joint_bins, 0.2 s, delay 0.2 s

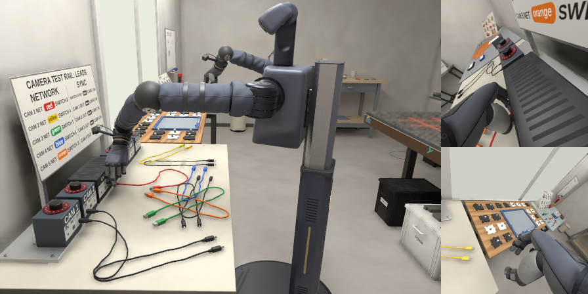R joints 100 72 -78 119 -114 97 -102, 492 -360 300, 4 6 -100, 82 -58 0, 33, tips 15 22 125, 24 71 125, 6 71 125, -10 40 66, -21 39 60. L joints 93 27 -124 70 -95 95 -22, 578 319 49, 6 6 -100, 41 -91 -3, 8, tips 10 -37 123, 24 -59 125, 3 -60 125, -10 -43 56, -22 -42 51. Torso joints 676. Base. Camera -193 1179 544, 35 -88 -31, -93 -38 1

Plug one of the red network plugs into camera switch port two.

128 129 128 129 128 128 128 89 128 128 128 128 128 128 128 128 128 128 128 128 128 128 128 132 134 127 142 127 129 135 0 123 144 138 129 120 132 128 120 133 128 128 128 128 128 128 128 128 128 128
